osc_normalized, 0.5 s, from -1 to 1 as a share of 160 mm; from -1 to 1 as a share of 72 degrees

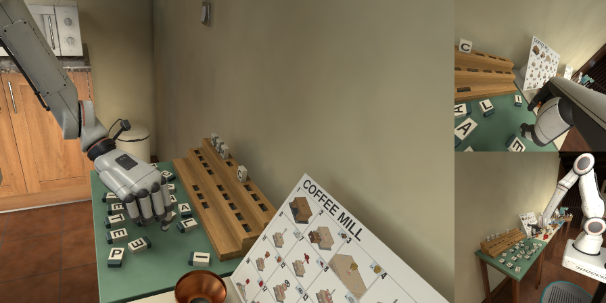R 533 -102 92, 18 -14 -97, 59 -78 22, 20, tips 21 38 176, 22 96 178, 9 62 105, -14 57 94, -30 55 85. Base. Camera 424 -747 620, 36 81 -46, 93 -36 8

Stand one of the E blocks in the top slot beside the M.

[-0.344, 0.062, -0.158, 0.141, 0.000, -0.231, 0.71, 0.000, 0.000, 0.000, 0.000, 0.000, 0.000, 0.000, 0.000, 0.000, 0.000, 0.000, 0.000, 0.000, 0.000, 0.000, 0.000, 0.000, 0.000]
